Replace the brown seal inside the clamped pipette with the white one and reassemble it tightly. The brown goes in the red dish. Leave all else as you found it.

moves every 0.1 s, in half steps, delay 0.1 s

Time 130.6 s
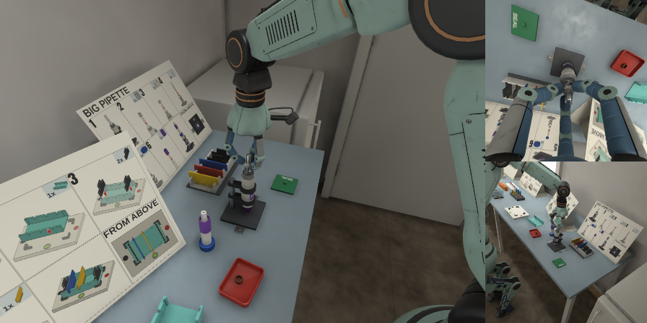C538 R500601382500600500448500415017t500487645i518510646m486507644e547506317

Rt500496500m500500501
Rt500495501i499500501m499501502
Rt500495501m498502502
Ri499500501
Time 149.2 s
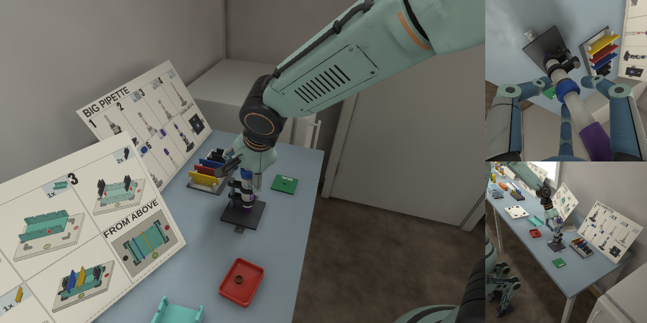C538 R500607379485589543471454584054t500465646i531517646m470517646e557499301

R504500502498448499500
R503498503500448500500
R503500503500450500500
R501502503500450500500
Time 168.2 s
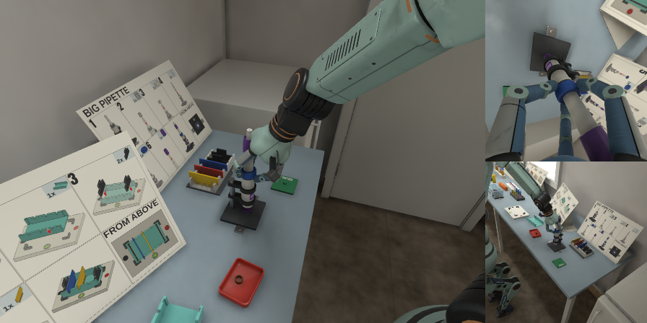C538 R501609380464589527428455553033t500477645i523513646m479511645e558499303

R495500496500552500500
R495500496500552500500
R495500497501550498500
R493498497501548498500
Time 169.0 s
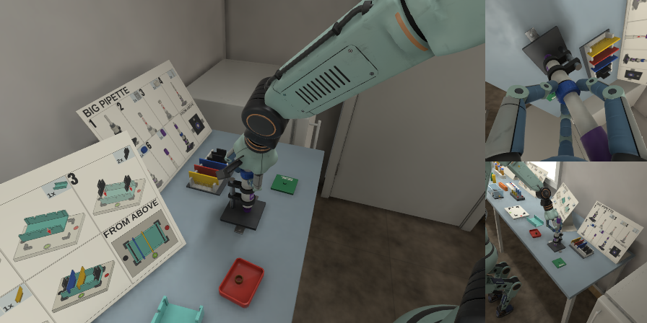C538 R500608379492589544483455588033t500477645i523514646m478512645e554500303

R488498503503600499500m524487486
R489498504503600499500
R489500504501590498500
R490498507501576498500i471489484m524484485
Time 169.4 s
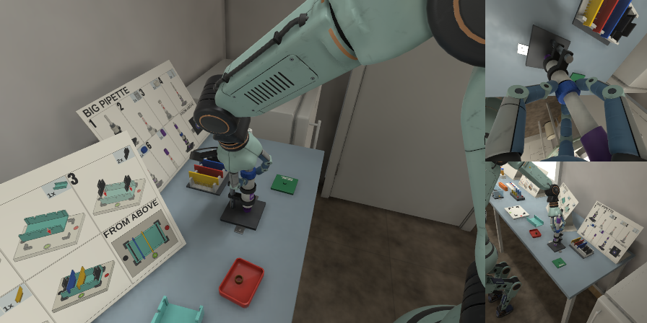C538 R499609379522589540544455578033t500478645i523512646m479513646e543505310

R492498507500566500500
R493498506500556500500i470492485m523480484
R496498505499548497500i471496488m521477484
R497498503499542497500i472499489m521473483
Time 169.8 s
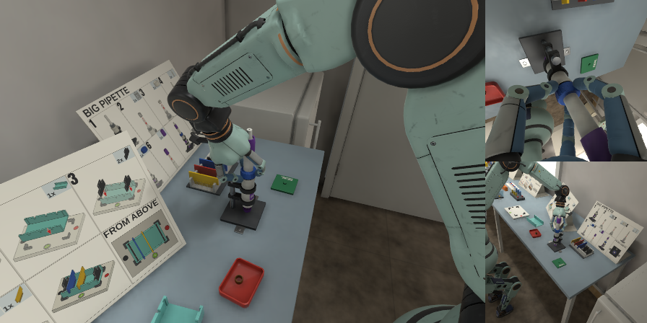C538 R498609380539589522578455544032t500478645i522507644m480519647e533513318

R497498503501536498500i471501489m523474481
R499498502500528500500i471503489m523475482
Rt500515492i470505489m522475482
hold
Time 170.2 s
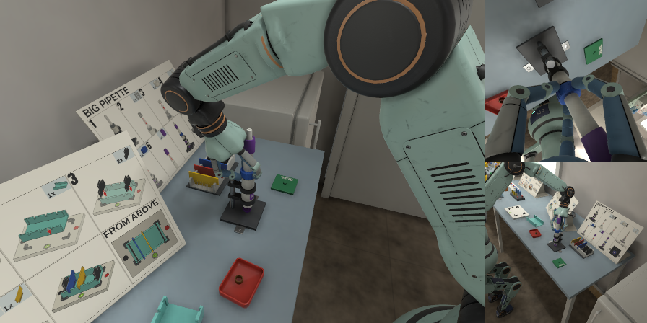C538 R498609380543589513585455526031t500479645i523505643m478517647e531516321

Ri469508489m522473481
hold
Rt500509496i481505495m517485490
Rt500502500i497501500m503497499
R502498501500506500500t500498500i501501500m499501500
R502500501t500496500i503502500m497502500
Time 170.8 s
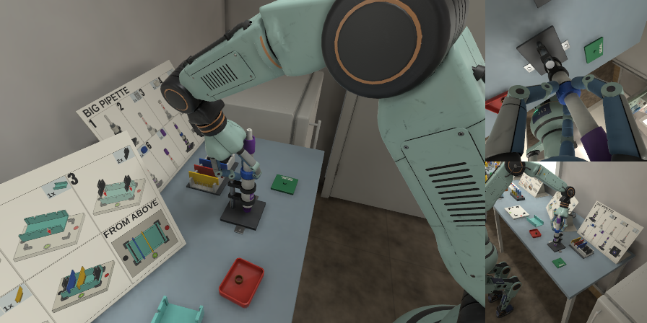C538 R498609380544589513586455525034t500478645i524504643m477518647e531516322

Rt500493500i505506501m495502500
Rt500491500i507508502m495500499
Rt500493501i504510502m496499499
Rt500496501i501507502m498498499
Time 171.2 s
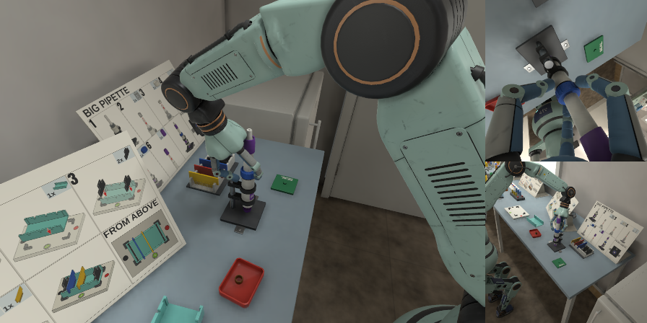C538 R498609381544589512586455524048t500469645i530512645m472518647e531516322

R496494498t500489501i507509501m492503500
R490480498t500489501i508507501m492504500
R483464494
R477454494m496502500
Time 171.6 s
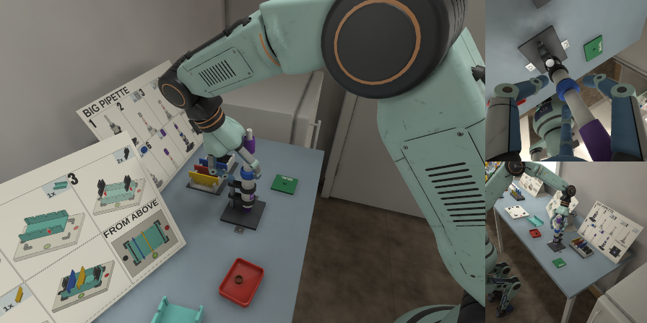C538 R496604380544589512586455524067t500458647i536520646m465521646e531516321

R475448493t500492500i507505500m492504500
R475446493t500490500i509506500m490505500
R476440491499496502500t500491500i508505500
R479428488497488505500
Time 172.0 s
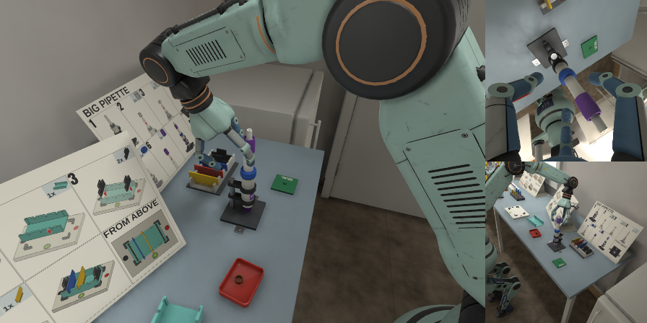C538 R490592378543589512586455525086t500449647i544526647m456525647e531515320

R488412488499474513500
R507402490500452520500
R524400496500434524500
R536408503504424524500
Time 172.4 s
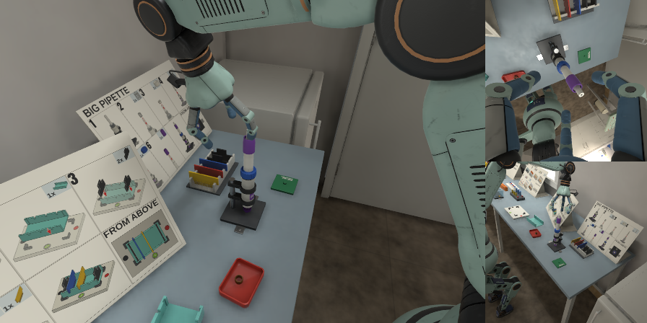C538 R490572377525594523578467553089t500447647i546526646m454526646e544505310

R539422511510422518500
R538432513514424513500
R533446515516434509500
R524462511514452504500
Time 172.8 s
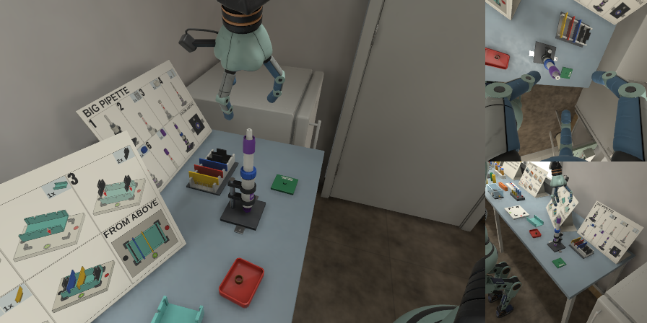C538 R498556380497592538542467585089t500447647i546526646m454526646e562497295

R514476508510470502500
R505490504504486500500
hold
R500500500500500500500
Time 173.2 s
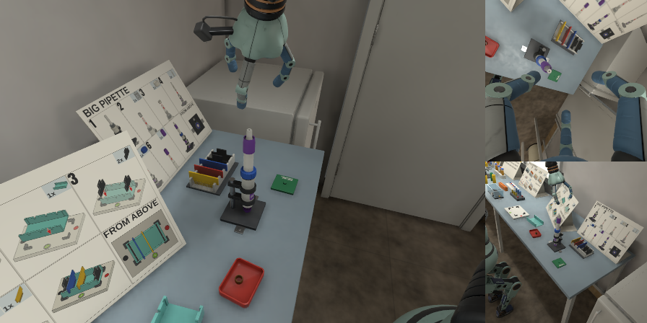C538 R499553381491591541530463588089t500447647i546526646m454526646e566496292

hold
hold
hold
hold
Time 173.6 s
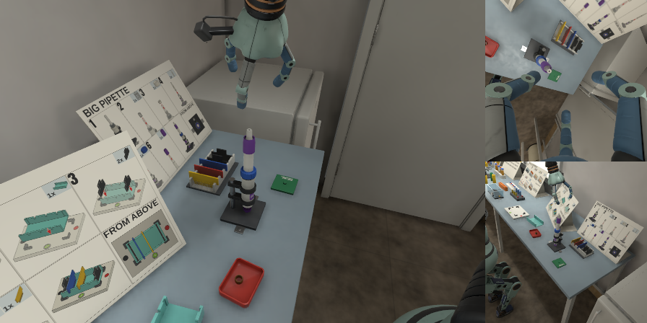C538 R499553381490591541530463588089t500447647i546526646m454526646e566496292

hold
hold
hold
hold
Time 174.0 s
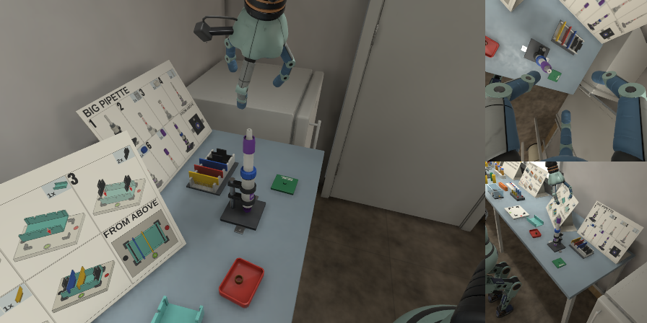C538 R499553381490591541530463588089t500447647i546526646m454526646e566496292

hold
hold
hold
hold
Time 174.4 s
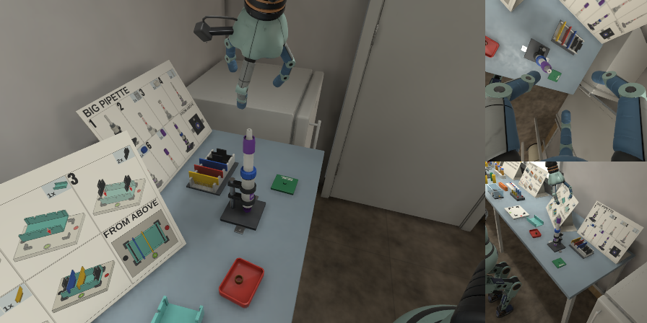C538 R499553381490591541530463588089t500447647i546526646m454526646e566496292

done
